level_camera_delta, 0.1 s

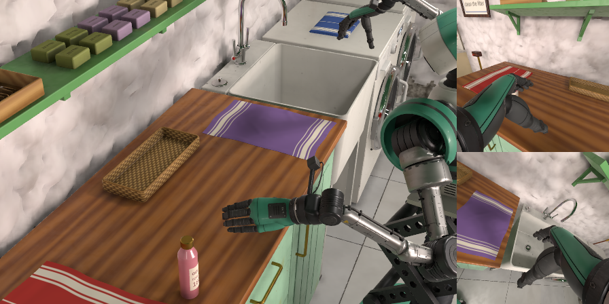R 421 766 1862, -2 100 1, -77 -2 64, 96, tips 15 -12 123, 21 106 124, 4 106 125, -13 107 122, -28 104 102. L 46 890 1111, -40 68 62, 91 26 31, 96, tips 15 8 124, 21 -102 126, 4 -103 125, -12 -103 122, -28 -102 104. Base. Camera 1070, 0 54 84, 100 0 0

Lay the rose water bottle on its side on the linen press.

R507499502500500499500t500500500 L482531457521478502501t500500501i500500500r500500500l500500500 B500500500
